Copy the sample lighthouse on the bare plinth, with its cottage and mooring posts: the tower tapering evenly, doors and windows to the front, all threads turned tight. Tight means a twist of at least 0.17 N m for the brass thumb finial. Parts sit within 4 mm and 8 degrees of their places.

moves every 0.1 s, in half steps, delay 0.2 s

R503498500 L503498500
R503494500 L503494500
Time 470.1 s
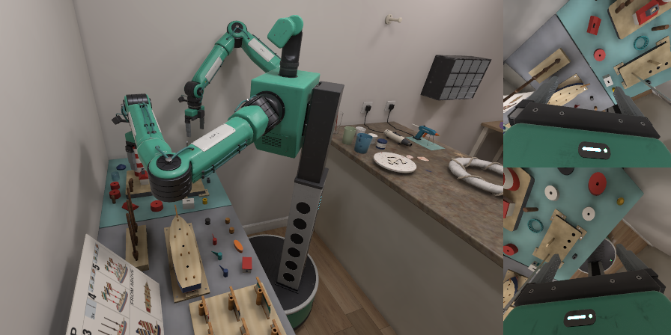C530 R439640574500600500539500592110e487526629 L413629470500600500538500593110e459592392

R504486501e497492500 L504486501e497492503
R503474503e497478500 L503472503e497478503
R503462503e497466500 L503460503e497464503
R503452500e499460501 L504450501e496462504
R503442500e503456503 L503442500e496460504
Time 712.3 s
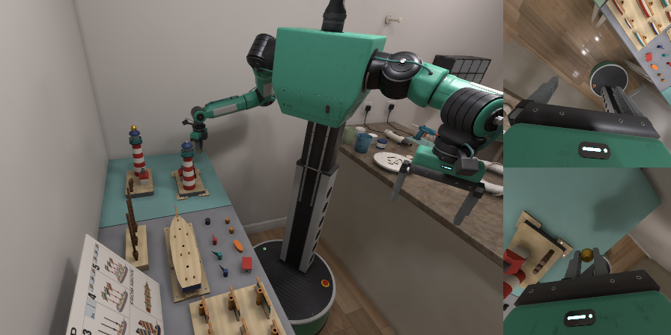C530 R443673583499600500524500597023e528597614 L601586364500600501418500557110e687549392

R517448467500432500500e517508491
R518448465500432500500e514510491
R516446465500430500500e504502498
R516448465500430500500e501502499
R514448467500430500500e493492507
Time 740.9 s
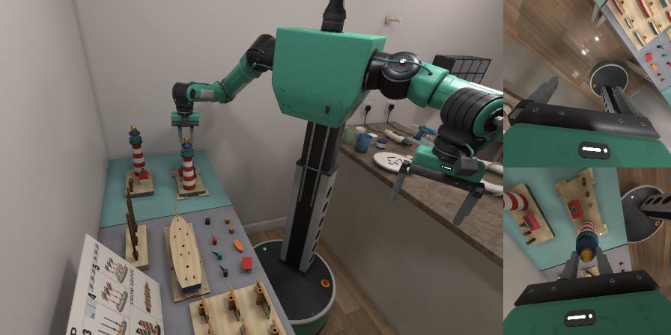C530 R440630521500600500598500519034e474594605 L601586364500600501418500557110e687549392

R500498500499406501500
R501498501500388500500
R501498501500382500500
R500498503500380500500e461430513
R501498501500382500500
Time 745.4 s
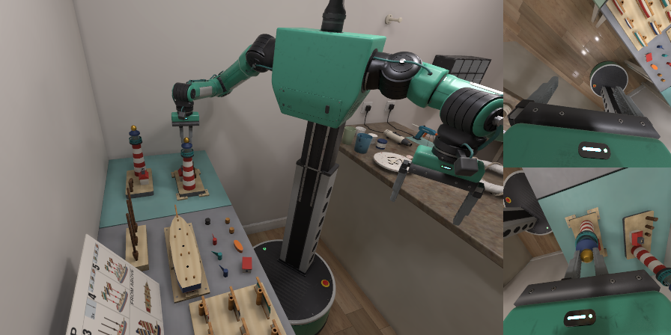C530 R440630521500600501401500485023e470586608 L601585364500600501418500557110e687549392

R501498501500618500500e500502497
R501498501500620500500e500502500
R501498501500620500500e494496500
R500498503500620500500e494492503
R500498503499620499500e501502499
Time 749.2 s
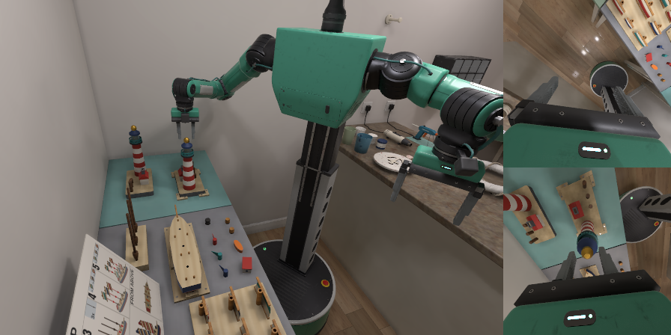C530 R439624522500600500598500519045e472588607 L601586364500600501418500557110e687549392

R471446593e547478538
R472452586500500500506e542486528
R478466562
R488480540
R494492519
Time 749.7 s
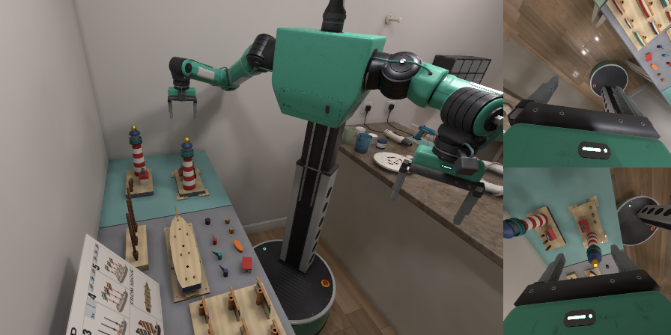C530 R433608542500600499598500519090e480580617 L601585364500600501418500557110e687549392

R498496509
R502498504
hold
hold
hold
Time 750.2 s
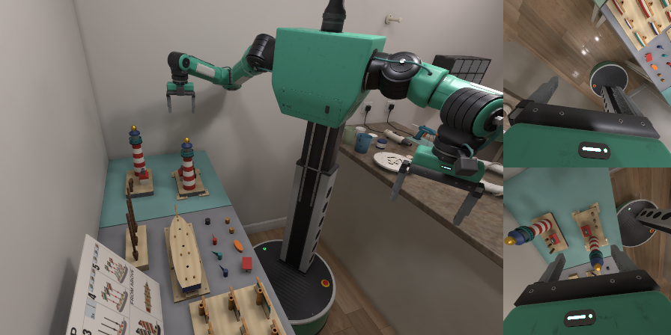C530 R430605547500600500598500519090e482580618 L601586364500600501418500557110e687549392

hold
hold
hold
hold
hold
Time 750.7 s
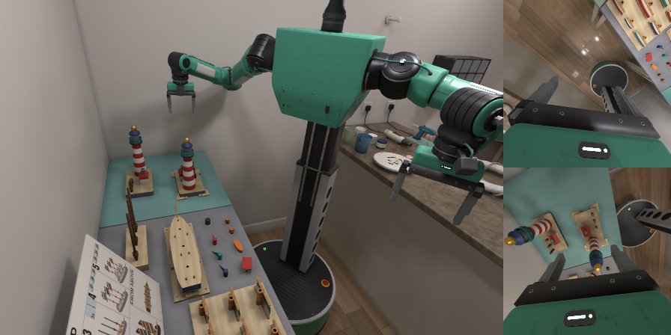C530 R431605547500600500598500519090e482580618 L601586364500600501418500557110e687549392

hold
hold
hold
hold
hold
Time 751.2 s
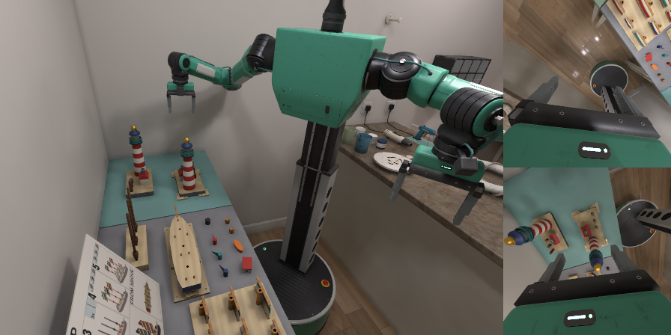C530 R431605547500600500598500519090e482580618 L601586364500600501418500557110e687549392

done
